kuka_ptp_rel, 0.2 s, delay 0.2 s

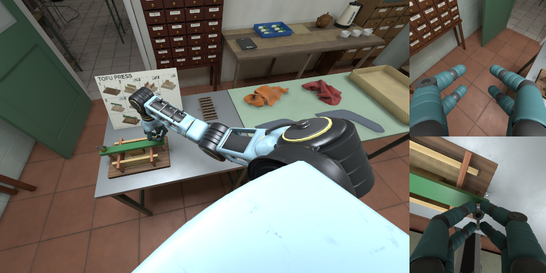R joints 39 5 -21 62 17 -98 114, 561 -169 159, 0 0 -100, -13 -99 0, 3, tips 19 -9 131, 19 10 132, -19 10 131, -19 -9 130. L joints -10 44 32 127 44 -76 103, 490 450 399, 78 11 -61, 14 -99 0, 34, tips 19 25 131, 19 -25 131, -19 -25 131, -19 25 131. Torso joints 868. Base. Head -42 55. Camera 107 -48 757, 42 -38 -82, -67 -74 0

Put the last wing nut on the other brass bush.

R: PTP_REL {A1 -0.62, A2 0.97, A3 -0.05, A4 5.12, A5 0.54, A6 -2.74, A7 -1.55}
R: GRIP(46.9)
R: SET_thumb({thumb_x 0.0, thumb_y -10.8, thumb_z -0.1})
R: SET_index({index_x 0.0, index_y 12.3, index_z 0.7})
R: SET_middle({middle_x 0.0, middle_y 12.3, middle_z 0.7})
R: SET_ring({ring_x 0.0, ring_y -10.7, ring_z 0.9})
L: PTP_REL {A1 -0.03, A2 -0.02, A3 0.03, A4 0.07, A5 -0.01, A6 -0.02, A7 0.02}
L: GRIP(33.6)
